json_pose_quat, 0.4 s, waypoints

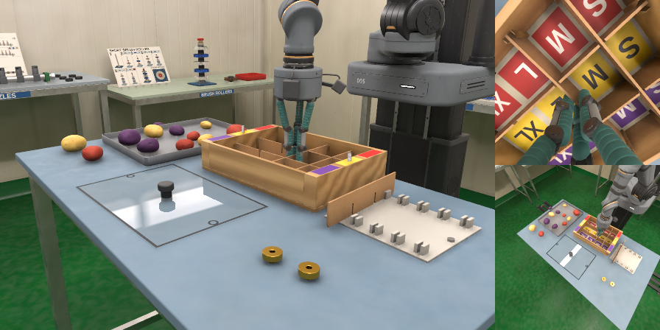R 420 8 45, 0 0 -100, -5 100 0, 9. Base. Camera 1079 649 336, -60 -74 -32, -77 63 0
{"arm": {"position": [0.420, 0.008, 0.045], "rotation": [0.001, -0.026, 1.000, 0.001], "gripper": 0.009}, "base": [0.000, 0.000, 0.000]}

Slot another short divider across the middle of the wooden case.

{"arm": {"position": [0.420, 0.008, 0.043], "rotation": [0.003, -0.027, 1.000, 0.001], "gripper": 0.023}}
